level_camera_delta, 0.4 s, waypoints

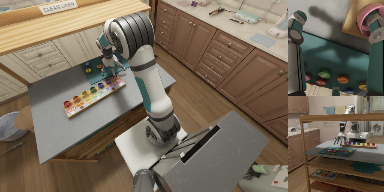R -246 621 631, -6 99 16, -100 -6 -2, 158, tips 0 -90 147, 86 -28 147, 53 73 147, -53 73 147, -86 -28 147. Base. Camera 676, 0 85 52, 100 0 0

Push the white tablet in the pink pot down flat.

R501501498500500500500t500500500i500500500m500499500r500500500l500501499
